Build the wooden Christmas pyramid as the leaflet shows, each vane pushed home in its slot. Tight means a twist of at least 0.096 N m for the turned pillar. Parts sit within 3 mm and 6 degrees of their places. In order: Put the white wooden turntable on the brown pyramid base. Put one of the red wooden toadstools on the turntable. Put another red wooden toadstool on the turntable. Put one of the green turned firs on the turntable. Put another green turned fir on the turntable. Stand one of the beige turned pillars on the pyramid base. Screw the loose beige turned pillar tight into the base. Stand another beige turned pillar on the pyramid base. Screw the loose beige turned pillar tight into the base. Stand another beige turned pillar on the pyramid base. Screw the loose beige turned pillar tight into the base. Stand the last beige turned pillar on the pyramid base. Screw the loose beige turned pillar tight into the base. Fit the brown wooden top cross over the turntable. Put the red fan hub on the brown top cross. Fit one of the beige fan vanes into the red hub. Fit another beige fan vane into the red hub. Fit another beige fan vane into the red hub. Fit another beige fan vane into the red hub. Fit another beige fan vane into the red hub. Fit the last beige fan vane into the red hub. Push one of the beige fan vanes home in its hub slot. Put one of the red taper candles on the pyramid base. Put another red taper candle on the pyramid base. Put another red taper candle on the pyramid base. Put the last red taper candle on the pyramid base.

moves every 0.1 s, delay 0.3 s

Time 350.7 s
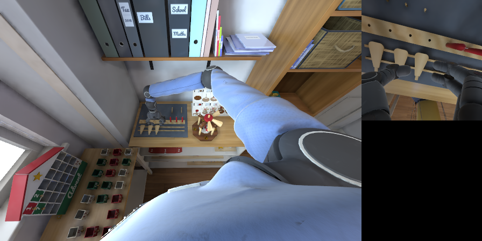C554 R447728405499600501599501517046t500465659i515533660m485533661e545595386 E477553

R500504499
hold
hold
hold
R500504499
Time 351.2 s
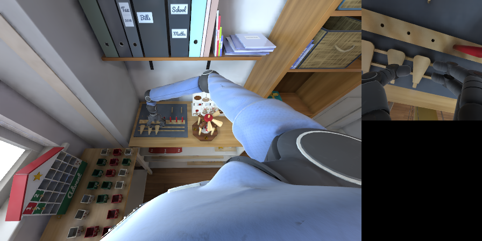C554 R447735405499600500598501519046t500465659i515533660m485533661e541600384 E477553

R500509499
R500511499
R500509500
R500505499
R499501498t500503500i500495499m500495499
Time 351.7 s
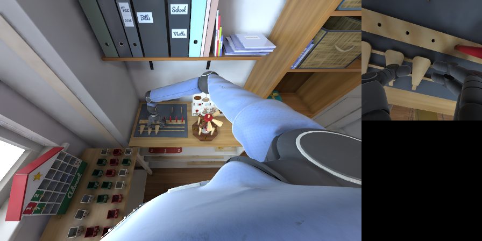C554 R447738405499600500598501519046t500465659i515533660m485533661e541601384 E477553

R499499498m500494499
Rt500503500i500495500
Rt500506500i500495500m500495500
Ri500495500m500495500
Rt500499500i500499500m500495500
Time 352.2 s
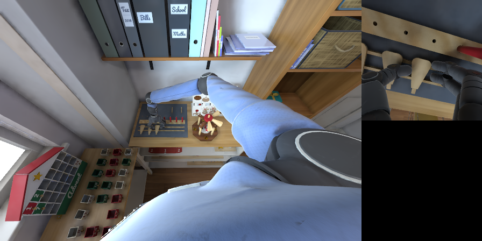C554 R447740405499600500598501519040t500467658i515530660m485529660e540603383 E477553

Rm500495500
Ri500500499m500495500
Rm500495500
Rm500495500
Rm500495500
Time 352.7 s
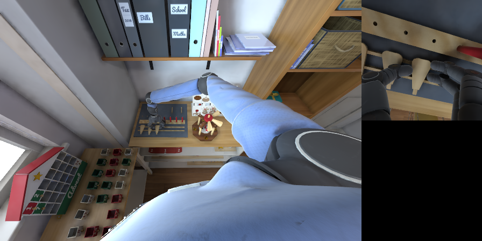C554 R447740405499600500598501519034t500468659i515528660m485522660e540603383 E477553

Rt500504499i500499500m500500499
Rt500506499i500498500m500499499
hold
Rt500505499i500497500m500497499
Rt500506498i500496499m500496498
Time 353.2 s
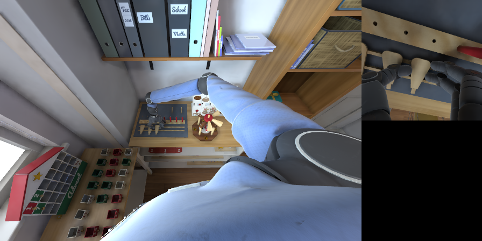C554 R447740405499600500598501519033t500468659i515528660m485519660e540603383 E477553

hold
Rt500505498
R500499499
R500496499
R500491499
R500487499
R500482499500500501500
R502471500500500502500
R507458501500501504500
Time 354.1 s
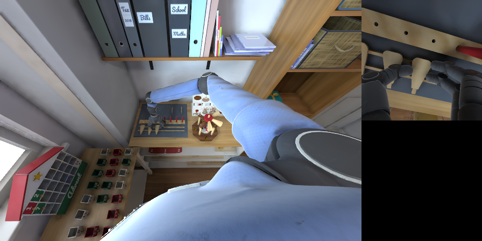C554 R447739405499600500598501519032t500469659i515528660m485520660e541602383 E477553

R516448503500501506500
R527445506500500508500t500506498
R539450510500500509500i500495499m500495498
R549460512500500509500
R557471514500500508500i500495498
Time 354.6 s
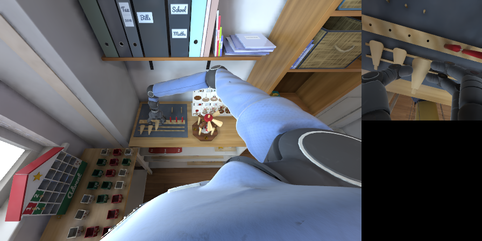C554 R450722406493600501598506518032t500469659i515528660m485520660e554593387 E477553

R560480514500500508500t500507497
R562486515501500508500
R564489516501501509500
R565489516500501509500e571488471
R566490516500501509500
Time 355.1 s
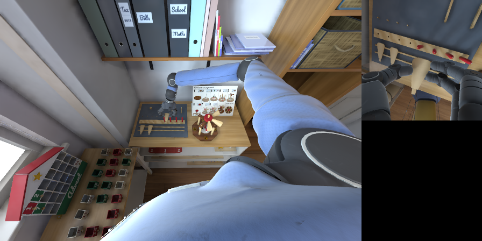C554 R475703413478598503596521519032t500469659i515528660m485520660e592583384 E477553

R566491515501501509500
R566492514501501509500
R566492513501500509500
R566492513502499509500
R563493512503498509500
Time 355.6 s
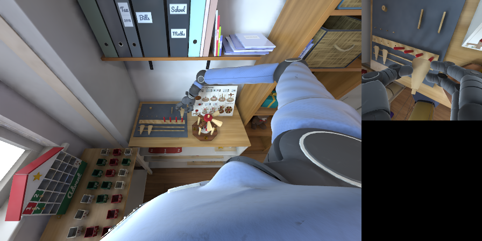C554 R509698422463593505592536518032t500469659i515528660m485520660e628577368 E477553

R558494510503498509500e534489469
R550495507502498509500
R543496505502499508500
R533497501501500508500
R524497498500501508500
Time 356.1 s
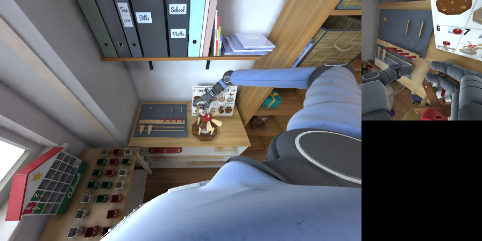C554 R542694429448585507584549521032t500469659i515528660m485520660e652571350 E477553

R513498494499501506500
R504499491
R499499492
hold
hold
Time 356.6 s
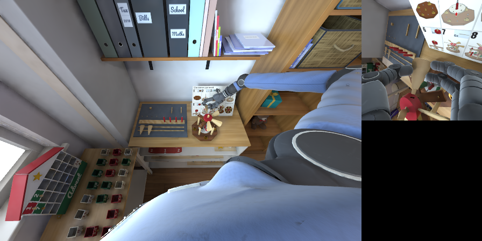C554 R557693430437577507577560522032t500469659i515528660m485520660e660569340 E477553

hold
hold
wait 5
R498499497502499500500
R497499496502498499500
R497498495
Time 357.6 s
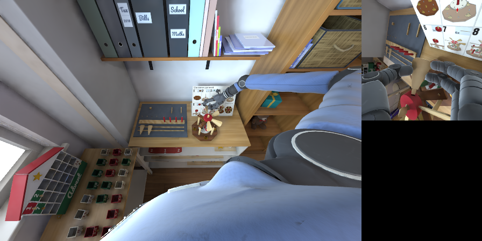C554 R558693428437577507576561522032t500469659i515528660m485520660e661569339 E477553

hold
R500499497
R500499497
hold
R499498497
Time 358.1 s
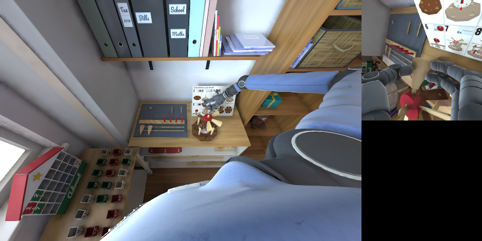C554 R557693427437578508577560524032t500469659i515528660m485520660e661569339 E477553

R499498496
R499498496501500500500
R500498496
R500498499500500500500
hold
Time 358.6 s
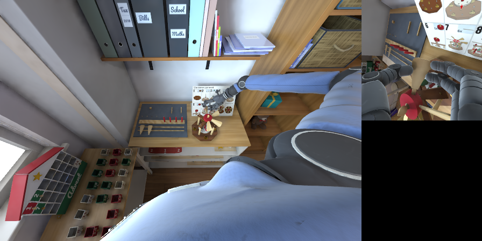C554 R557694426437578508577560524032t500469659i515528660m485520660e662569339 E477553

hold
hold
hold
hold
R499499501
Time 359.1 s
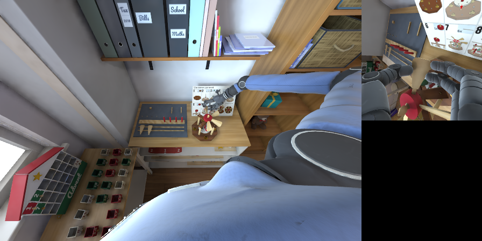C554 R557694426437577508577560524032t500469659i515528660m485520660e662569338 E477553

R499498503
R499498504
R500498503
hold
hold
hold
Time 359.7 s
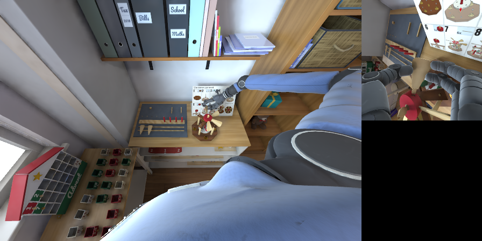C554 R557694427437577508577560524032t500469659i515528660m485520660e661569339 E477553

R499498499
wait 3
R500498498
R500497497
R499497496
R499498496
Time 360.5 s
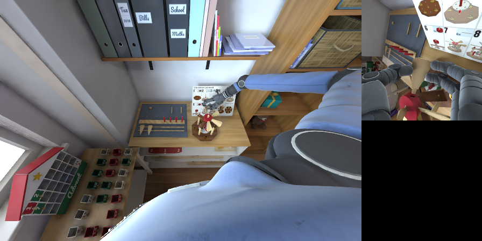C554 R557694428437577508577560524032t500469659i515528660m485520660e661569340 E477553

R499499496
hold
R500498497
R500498497
hold
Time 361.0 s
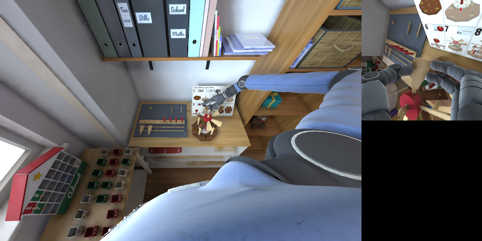C554 R557693427437577508577560524032t500469659i515528660m485520660e661569339 E477553

R499498497
R499498497
R500499497
R500499496
R499499496
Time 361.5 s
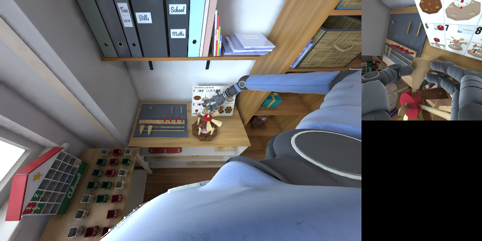C554 R557693426437577508577560524032t500469659i515528660m485520660e662569338 E477553

R499498499
hold
hold
hold
hold
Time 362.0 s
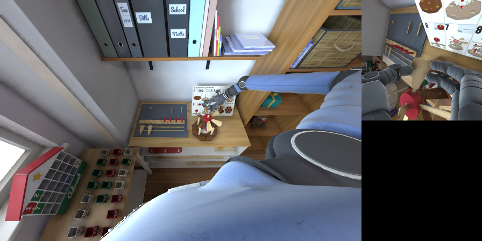C554 R557693426437577508577560524032t500469659i515528660m485520660e662569338 E477553

hold
R500498501500499500500
R500498503
R499498504
R499498503
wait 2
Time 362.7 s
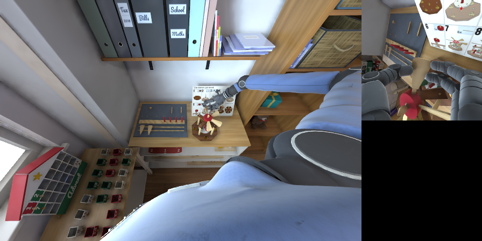C554 R557693427437577507576560525032t500469659i515528660m485520660e661569339 E477553

hold
hold
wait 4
R499498497
R499499496
R500499496
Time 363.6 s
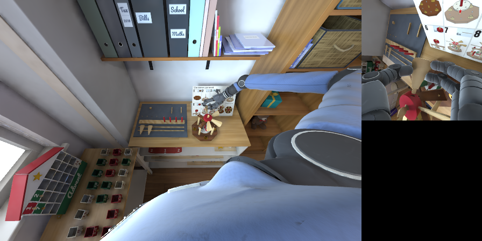C554 R557693428437577507576560525032t500469659i515528660m485520660e661569339 E477553

R500498496
hold
R499498497
R499499497
R499499497
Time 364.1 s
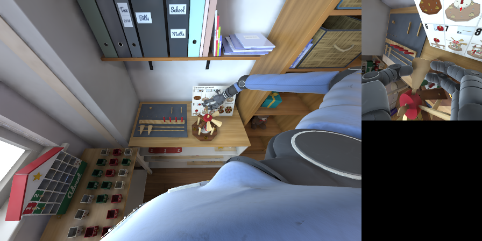C554 R557693427437577507576560525032t500469659i515528660m485520660e661569339 E477553

R500498497
R500498497
R499498497
R499498499
hold
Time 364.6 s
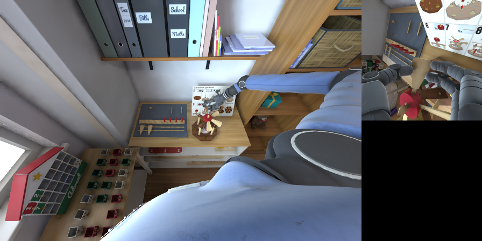C554 R557693426437577507576560525032t500469659i515528660m485520660e662569338 E477553

hold
hold
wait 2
R499498501
R499498503
R499498504
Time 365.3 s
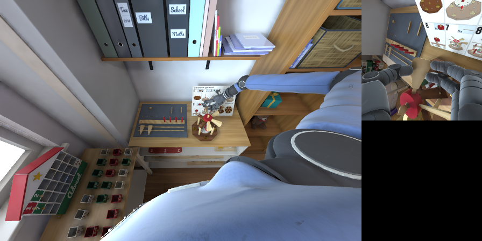C554 R557693426437577507576560525032t500469659i515528660m485520660e662569339 E477553

R500498503
hold
hold
hold
hold
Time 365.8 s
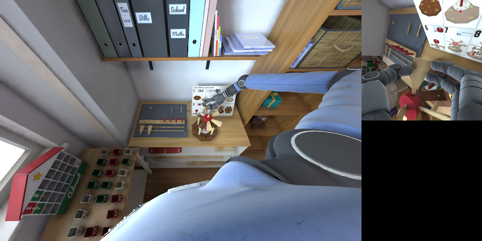C554 R557693428437577507576560525032t500469659i515528660m485520660e661569339 E477553

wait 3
R499498498
R499499497
R499499496m500496499
R499498496
R499498496
hold
R500499497
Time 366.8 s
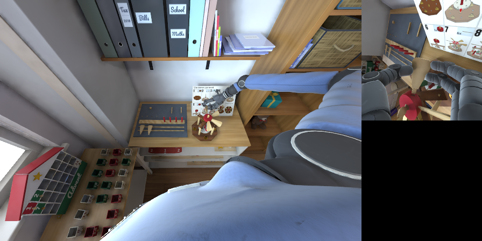C554 R557693427437577507576560525032t500469659i515528660m485520661e661569339 E477553

R500498497
R499498497
R499498497
hold
R500498497
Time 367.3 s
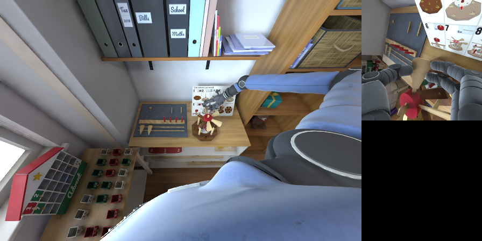C554 R557693426437577507576560525032t500469659i515528660m485520661e662569339 E477553

R500499496
R499498499
R499498499
hold
hold
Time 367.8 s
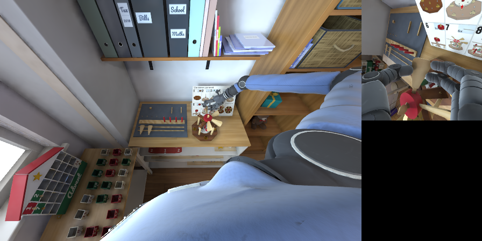C554 R557693426437577507576560525032t500470659i515528660m485520661e662569338 E477553

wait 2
R500498501
R500498503
R499498504
R499498503
hold
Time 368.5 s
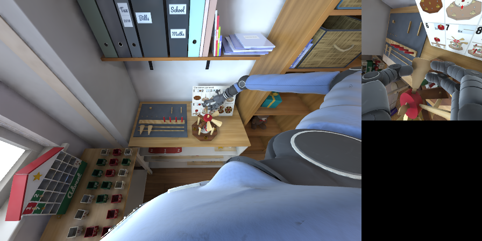C554 R557693426437577507576560525032t500470659i515528660m485520661e662569339 E477553

hold
hold
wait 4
R499498499499499500500
R499498498499498500500
R499498497499498500500
